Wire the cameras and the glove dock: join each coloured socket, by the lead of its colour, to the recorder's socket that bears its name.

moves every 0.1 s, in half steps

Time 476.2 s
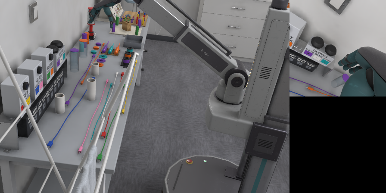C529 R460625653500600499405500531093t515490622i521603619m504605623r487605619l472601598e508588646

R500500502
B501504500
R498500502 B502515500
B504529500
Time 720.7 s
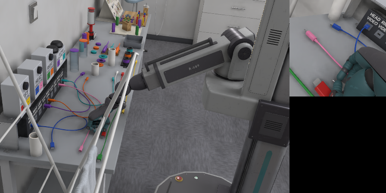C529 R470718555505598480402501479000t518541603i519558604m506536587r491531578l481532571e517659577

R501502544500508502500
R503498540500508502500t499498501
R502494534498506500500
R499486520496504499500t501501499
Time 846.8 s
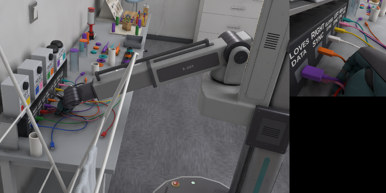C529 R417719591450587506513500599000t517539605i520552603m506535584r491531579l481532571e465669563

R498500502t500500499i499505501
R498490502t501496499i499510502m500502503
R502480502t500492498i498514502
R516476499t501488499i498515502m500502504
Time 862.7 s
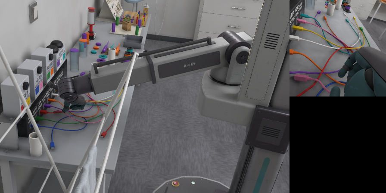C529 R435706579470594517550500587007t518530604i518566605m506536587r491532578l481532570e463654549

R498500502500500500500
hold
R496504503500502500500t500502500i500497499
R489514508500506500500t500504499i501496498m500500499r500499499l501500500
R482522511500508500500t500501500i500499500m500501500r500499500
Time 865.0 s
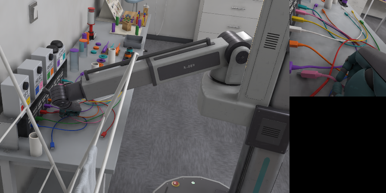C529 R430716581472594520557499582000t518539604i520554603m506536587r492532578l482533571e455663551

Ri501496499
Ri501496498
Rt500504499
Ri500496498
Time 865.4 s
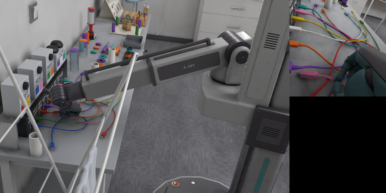C529 R430716581472594520557499582000t518540605i520553603m506536587r492532578l482533571e455663551

Rt500500498i500498498
Rt501504496i501494496m500499498r500499497l501499498
Rt501508493i502491493m500498496r500499496l501499496
Rt501510493i502491493m500498496r500499496l502499496
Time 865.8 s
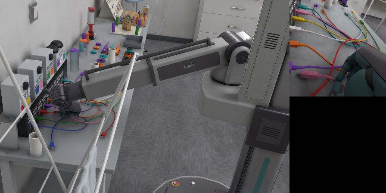C529 R430716581472594520557499582000t518539604i520552603m506536586r492531577l482532569e455663551

Rt501510494m500498496r500499497
Rt500507496i501494496m500500499
Rt500501499i500502500m500501502r500500501l500501502
Rt500495500i499509502m500502505r500501503
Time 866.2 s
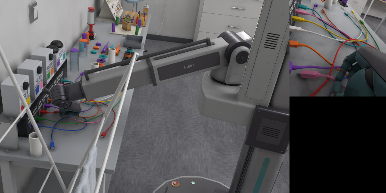C529 R430716581472594520557499582000t518540604i521552602m506534582r492530574l483531566e455663551

Rt499493501i497511502
Rt499493502l500501502
Rt500497500l500500502
Ri500501500
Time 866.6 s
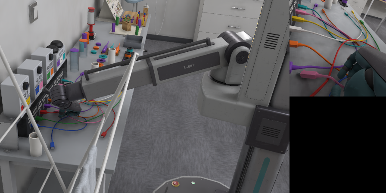C529 R430716581472594520557499582002t518533605i518563604m506536587r492531577l482532569e455663551

Rt500500499
Rl500500501
hold
R500502502
R500506502
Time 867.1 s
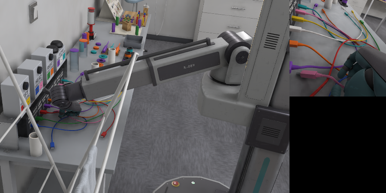C529 R430716581472594520557499582002t518533604i519563604m506536587r492531578l482532570e455663551

R500506502
R501506504
hold
R500502502
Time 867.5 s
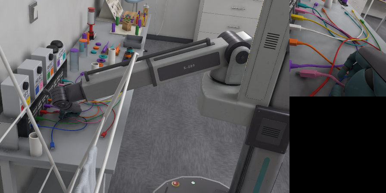C529 R430718581472594520557499582002t518533604i519563604m506536587r492531578l482532570e455664551

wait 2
Rt500501500i500499500
Rt500504500i500496499
Rt500505500
Ri500496499
Ri501496499
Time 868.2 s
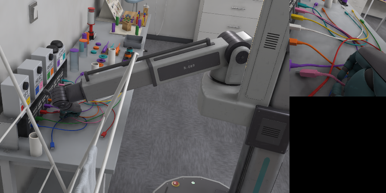C529 R430718581472594520557499582000t518537604i519559604m506536587r492531578l482532570e455664551

Ri501496499
Rt500502500i501496500
Rt500502500i500496500
Rt500503500i500496499
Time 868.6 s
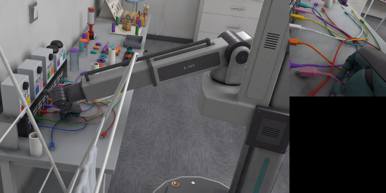C529 R430718581472594520557499582000t518539604i520555604m506536587r492531578l482532570e455664551

Rt500503500i501495498
Rt500504500
Rt501501498i501497497m500500499
Rt501504496i501494495m500499496r500499496l501500498
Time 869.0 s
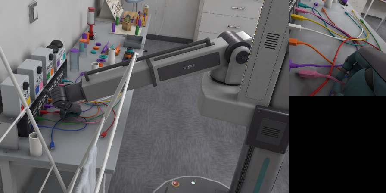C529 R430718581472594520557499582000t518539605i520555604m506536587r492531578l482532570e455664551

Rt501507495i501491494m500498496l501499496
Ri501492495m500498496r500499496l502499496
Rm500498496r500499496l502499496
Rm500498496r500499496l502500496
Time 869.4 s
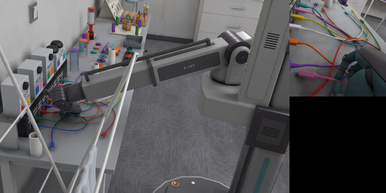C529 R430718581472594520557499582000t519539603i522554603m506534582r492530574l483531566e455664551

Rm500499496r500499496l501499496
Rm500499496r500499496l501499496
R500498502m500499496r500499496l500500497
R500488502m500499496r500499496
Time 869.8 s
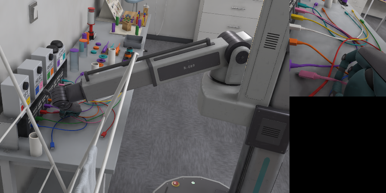C529 R430718581472594520557499582000t519539603i523554603m506533577r492529570l484530561e455664551

R500474502m500499496r500499496l500500498
R502464502m500500496r500500496l500500498
R504460499l500501498
R506456497m500501498r499500497
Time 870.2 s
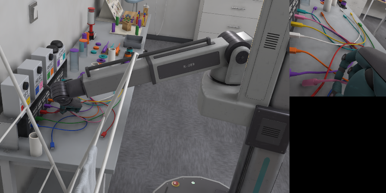C529 R431712581472594520557499582000t519539603i523554603m507532572r492528566l483530557e456658551

R509456492m500501498r499500497
R514458489
R516462487
R511476490
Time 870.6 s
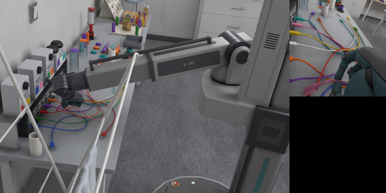C529 R433703579472594520557500582000t519539603i523554603m507533570r492529564l483531556e459650549

hold
hold
hold
hold
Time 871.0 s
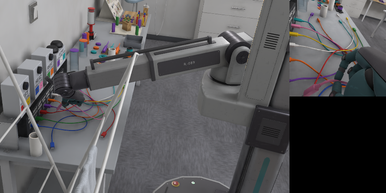C529 R434701578472594520557499582000t519539603i523554603m507533570r492529564l483531556e459649548

R505498495500492500500
R512496488500484500500
R521494478500474500500
R526494473498466502500
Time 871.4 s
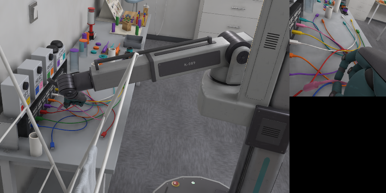C529 R436700575470594517548499588000t519539603i523554603m507533570r492529564l483531556e465649546

R530494471498462500500
R529492469500462500500
R529492469500462500500
R529494469500462500500
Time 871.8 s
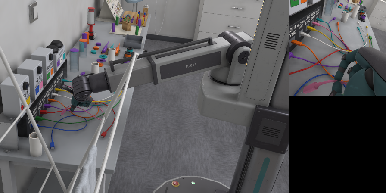C529 R443698568467594508521500598000t519539604i523554603m507533570r492529564l483531556e480647543

R529494469500462500500
R530494471498462500500
R528494471498464500500
R523496470498464500500
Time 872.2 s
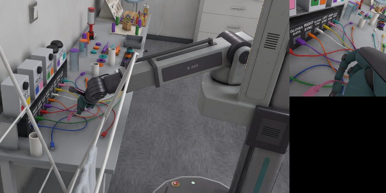C529 R449697560466594498494500600000t519539604i523554603m507533570r492529564l483531556e494645542

R519500470500462500500
R516504473500462500500
R514508473498462500500
R512510476498462500500
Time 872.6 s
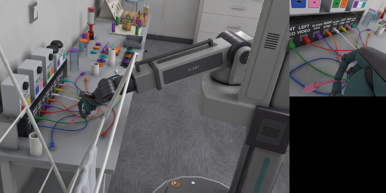C529 R452698554467594490470500595000t519539604i523554603m507533570r492529564l483531556e504645542

R510510476500462500500
R508508474500462500500
R510508474498462500500
R510510476498462500500
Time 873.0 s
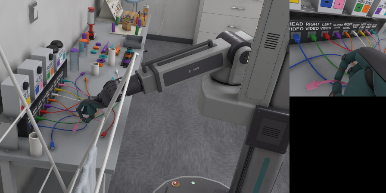C529 R455700547472594480441500581000t519539604i523554603m507533570r492529564l483531556e511647545

R510510476500462500500
R508508474500462500500
R508508472498462498500
R510510474498464498500
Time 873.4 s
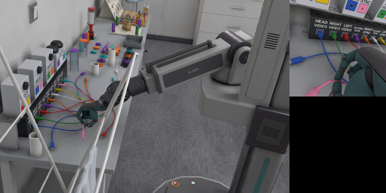C529 R457702541479594473421500561000t519539604i523554603m507533570r492529564l483531556e514648547

R510514476498464500500
R509516480500464500500
R506526489500472500500
R504538497498482500500
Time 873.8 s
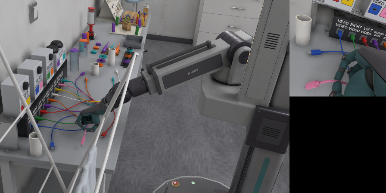C529 R460706536486594469408500540000t519539604i523554603m507533570r492529564l483531556e516651550

R503542506498490500500
R504540512500494498500
R504534513500496498500
R504528513
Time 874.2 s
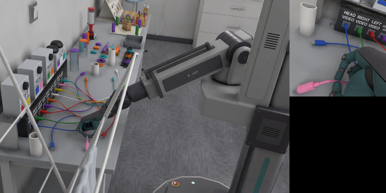C529 R461715537488594468406500535000t519539604i523554603m507533570r492529564l483531556e516658553

R504524513
R502520514
R502512512
hold
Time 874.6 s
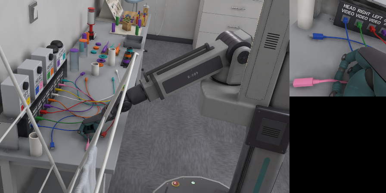C529 R461719540488594468406500535000t519539604i523554603m507533570r492529564l483531556e516661555

hold
hold
hold
hold
hold
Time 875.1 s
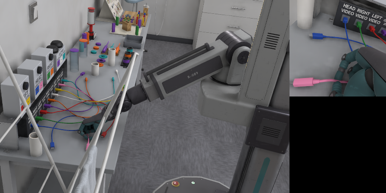C529 R461719540488594468406500535000t519539604i523554603m507533570r492529564l483531556e516661555

R496500503
hold
R498500502
hold
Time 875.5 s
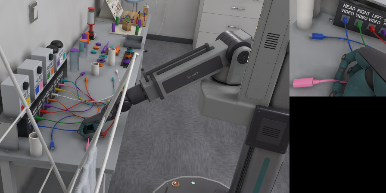C529 R461719540488594468406500535000t519539604i523554603m507533570r492529564l483531556e516661555

hold
Rt499503498i498497497m500500504r500500502l501499504
Rt499496500i497504500m500501511r500501509l500500510
Rt499492501i497511502m500502510r500501508l500501512
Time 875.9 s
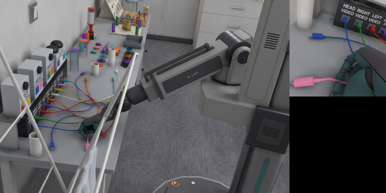C529 R461719540488594468406500535000t518538603i520556603m507533577r492529570l483531562e516661555

Rt499490502i497512502m500502511l500501507
Rt500493502m500503508r500501503
Rt500497500r500501503l500501502
Rt500500499i499500500
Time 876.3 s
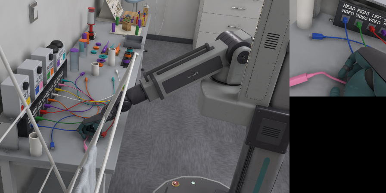C529 R461719540488594468406500535007t518530605i518566605m507536586r492530575l482532567e516661555

Ri500499500r499501503l500501502
Rl500501502
Rl500500503
Rl500500502
R500498502
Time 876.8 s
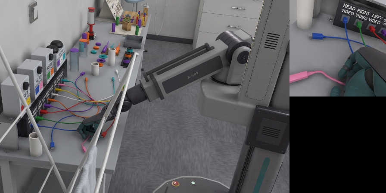C529 R461719540488594468406500535006t517530604i518565605m507536587r491531578l482532569e516661555

R500486502l500500501
R498474500500498500500
R496474501496494501500
R496482499490490502500
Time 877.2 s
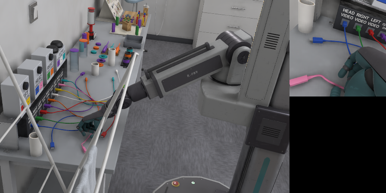C529 R461715540489594468406500534006t517530604i518565605m507536587r491531578l482532570e516658556

R491490497483484505500
R489496496479480506500
R489498498483482505500
R491500497487486504500
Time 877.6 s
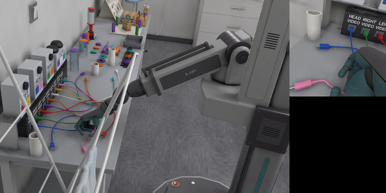C529 R459713538491588454402500521006t517530604i518565605m507536587r491531578l482532570e514659562

R496500499
R498500502496498501500
hold
hold
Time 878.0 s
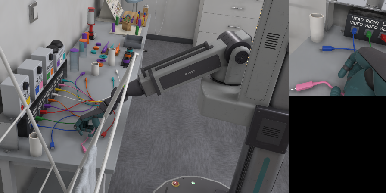C529 R459713538491587451402500518006t517530604i518565605m507536587r491531578l482532570e514660564

R498500498500492500500
R495500497500482500500
R493500495500472500500
R490500491500466500500
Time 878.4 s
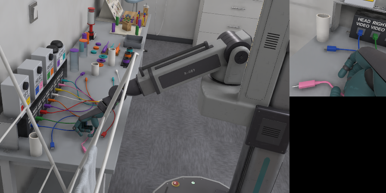C529 R459713536497587450400500506006t517530604i518565605m507536587r491531578l482532570e510661566

R490498489500464500500
R490498489500462498500
R490500491498462498500
R490500491498462500500
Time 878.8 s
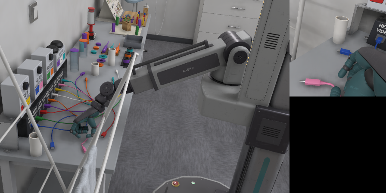C529 R457713534511587451402500478006t517530604i518565605m507536587r491531578l482532570e501661569

R490500489500462500500
R490500489500462498500
R493500493500470498500
R495500495498478500500
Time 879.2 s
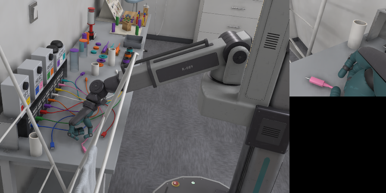C529 R456713531523587456411500454006t517530604i518565605m507536587r491531578l482532570e491662571

R498498498498488500500
hold
hold
hold
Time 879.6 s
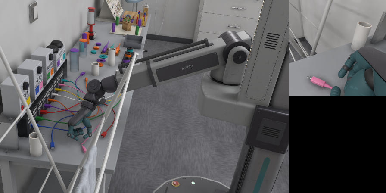C529 R456713531525587457414500449006t517530604i518565605m507536587r491531578l482532570e489662571

R506506489
R514512475
R517516471500498500500
R518518473
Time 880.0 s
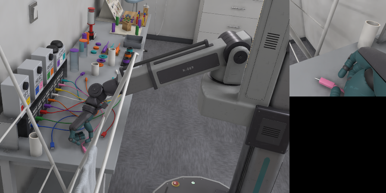C529 R459716526526587457414500448006t517530604i518565605m507536587r491531578l482532570e491664567

R511518482
R505518493
R504518497
R502518498
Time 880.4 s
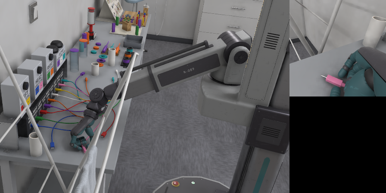C529 R460719524526587457414500448006t517530604i518565605m507536587r491531578l482532570e492667565

hold
R500506500
hold
Ri500501501
Rt500501501i500500501
R500504502t500505501i501496501
Ri500496500
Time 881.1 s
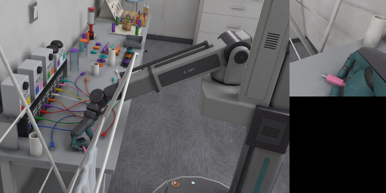C529 R460720524526587457414500448002t518533604i519563604m507536587r491531578l482532570e492668565

Ri500496500
Rt499502500i500496499
Ri501496499
Rt499498500i500499500
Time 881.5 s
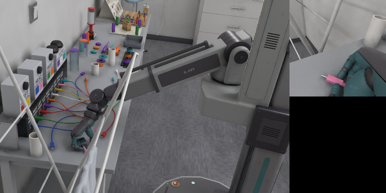C529 R460720523526587457414500448000t519535604i519559604m507536587r491531578l482532570e492668565

Rt499504498i501495497m500499498r500499497l501500499
Rt500510494i502489493m500498496r501499496l501499496
Rt501515492i503486491m500498496l502499496
Rt501515492i503485490m500498496r500499496l502499496
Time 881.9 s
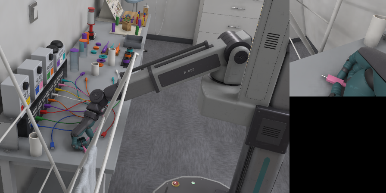C529 R460720523526587457414500448000t519536602i519557603m507535583r492530576l483531567e492668565

Rt501516492m500498496r500499496l502500496
Rm500498496r500499496l501499496
R498500502m500499496r500499496l501499496
R498492500m500499496r500499496l500499496
